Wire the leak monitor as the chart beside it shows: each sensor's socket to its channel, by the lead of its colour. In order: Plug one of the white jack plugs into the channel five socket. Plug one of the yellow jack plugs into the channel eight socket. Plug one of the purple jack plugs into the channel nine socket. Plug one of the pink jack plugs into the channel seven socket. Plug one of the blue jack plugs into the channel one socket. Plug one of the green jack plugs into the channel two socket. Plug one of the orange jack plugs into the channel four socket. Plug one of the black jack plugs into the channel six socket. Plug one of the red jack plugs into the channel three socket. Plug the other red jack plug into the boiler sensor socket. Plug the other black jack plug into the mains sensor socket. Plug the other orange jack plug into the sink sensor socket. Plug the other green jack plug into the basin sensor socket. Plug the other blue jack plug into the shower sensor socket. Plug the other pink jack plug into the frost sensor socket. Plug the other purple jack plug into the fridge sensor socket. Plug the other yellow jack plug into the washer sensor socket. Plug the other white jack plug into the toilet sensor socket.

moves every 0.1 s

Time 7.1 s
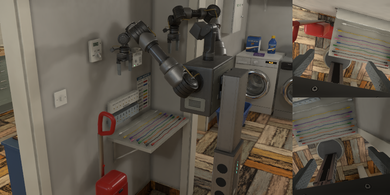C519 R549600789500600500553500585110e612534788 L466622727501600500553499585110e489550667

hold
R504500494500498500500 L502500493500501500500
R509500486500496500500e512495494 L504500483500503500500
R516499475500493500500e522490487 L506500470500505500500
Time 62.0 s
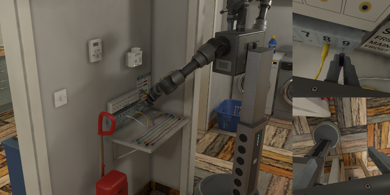C519 R667573855500600500546500589110e734505864 L489712791445577534553500585010e533635705

L490500506
L486499508
L486500507500500500500
L488500506
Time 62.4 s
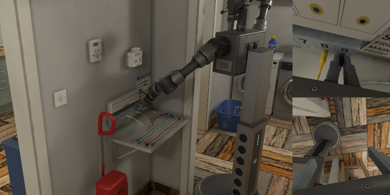C519 R667573855500600500546500589110e734505864 L486712792446577534553500585010e533635707

L490500505
L489500506
hold
L493500503
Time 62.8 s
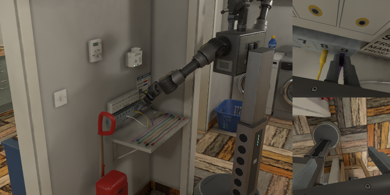C519 R668572855500600500546500589110e734505864 L486712792447578533553500585010e532636708

L498500501
L500500500
L501500499
hold
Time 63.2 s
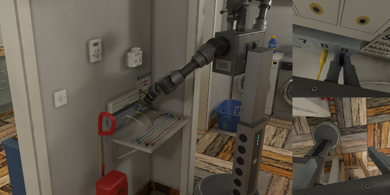C519 R667573855500600500546500589110e734505864 L486712792446577534553500585010e533635707

hold
hold
hold
hold
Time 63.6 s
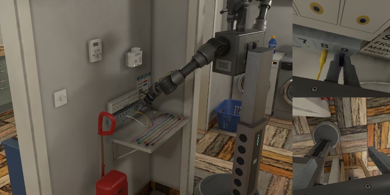C519 R667573855500600500546500589110e734505864 L486712792445577534553500585010e533636707

hold
L501500499
L502500499
hold
hold
hold
L502500498500500500511
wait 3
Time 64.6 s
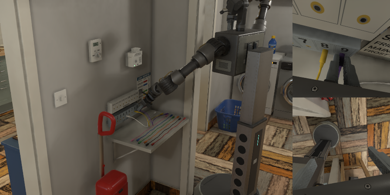C519 R667573855500600500546500589110e734505864 L486712792445576534553500585010e533636707

hold
hold
hold
hold
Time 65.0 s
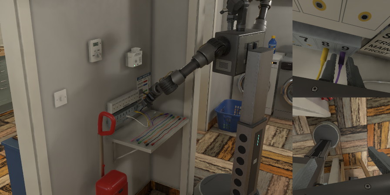C519 R667573855500600500546500589110e734505864 L487712792445576534553500585021e533636706

L500498499
L502490494500498500500
L504482486500494500500
L501484475500488500500
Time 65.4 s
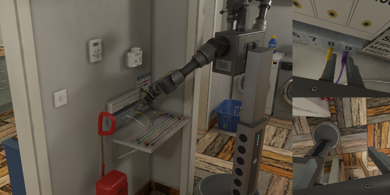C519 R667573855500600500546500589110e734505864 L488707788443576531548500588021e533634703

L498493466500483500500e501493487
L495499462500480500500
L495501462500479500500
L495501462500479500500
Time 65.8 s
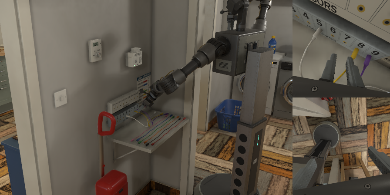C519 R667573855500600500546500589110e734505864 L486706773437576514522500598021e534632698

L495501462500480500497
L496501462499480500497
L496502462499479500497e506506496
L497504463500479500500
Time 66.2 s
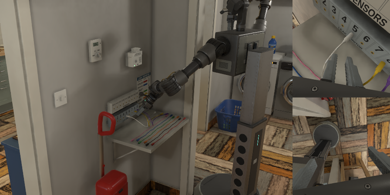C519 R667573855500600500546500589110e734505864 L484707757436576496493500600018e536633695

L496506463500479500500
L497508463500479499500
L497509464499480500500
L498510464499480500500
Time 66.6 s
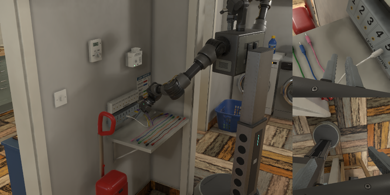C519 R667573855500600500546500589110e734505864 L482710743440577478465500594018e541638693

L498511465500480500500
L498512464500479500500
L498513466499479500500
L499514467499479500500
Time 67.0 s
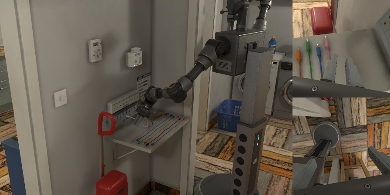C519 R667573855500600500546500589110e734505864 L481715728449577461439500579018e546644694

L499515468500480500500
L498519472500480500500
L497522477500480500500
L497522484500483500500
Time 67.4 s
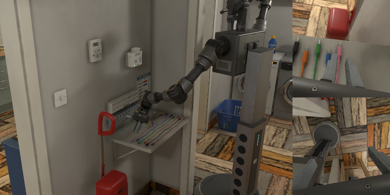C519 R667573855500600500546500589110e734505864 L479723717462577449420500559018e547648699

L497518489500487501500
L498510495499493501500
hold
L501500500500500500500
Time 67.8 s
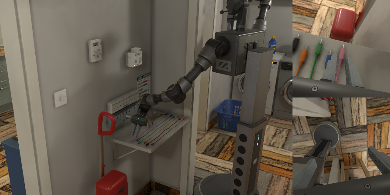C519 R667573855500600500546500589110e734505864 L479727715466576445414500552018e546649703

L501500500
hold
hold
hold
L499500501
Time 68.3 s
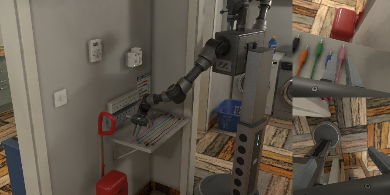C519 R667573855500600500546500589110e734505864 L479727715466577445415500552018e546649703

L499500502
L499500501
hold
hold
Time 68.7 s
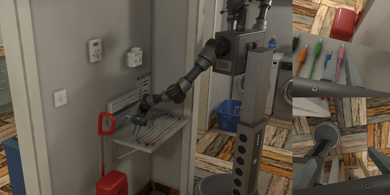C519 R667573855500600500546500589110e734505864 L479727716466577445415500552018e546649704

L497507495
L494513491
L493515489
L494512491
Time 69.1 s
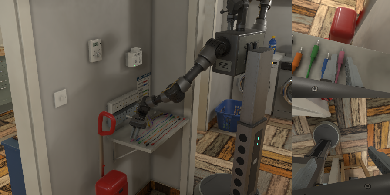C519 R667573855500600500546500589110e734505864 L476732712467576445414500552018e545648705

L496509494
L498504497
hold
L500500500
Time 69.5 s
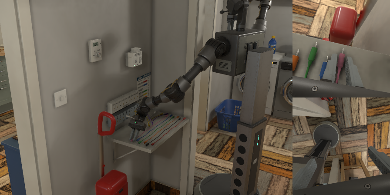C519 R667573855500600500546500589110e734505864 L475734711466576445415500552018e544648706

hold
L500500500500500500481
hold
hold
hold
